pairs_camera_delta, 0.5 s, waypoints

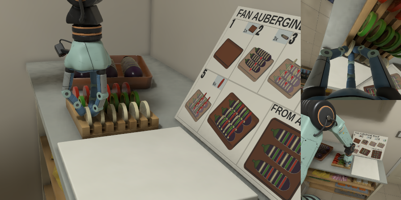R -131 18 827, -2 95 32, 93 -10 34, 10, tips 0 -16 147, 11 7 146, -8 6 148. Base. Camera 346, 2 -94 -33

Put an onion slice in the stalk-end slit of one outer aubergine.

position x=+0 y=+0 z=+0 grip=-10 thumb thumb_x=+0 thumb_y=+11 thumb_z=-5 index index_x=-12 index_y=-7 index_z=-6 middle middle_x=+12 middle_y=-8 middle_z=-8 | base forward=+0 left=+0 turn_left=+0.0
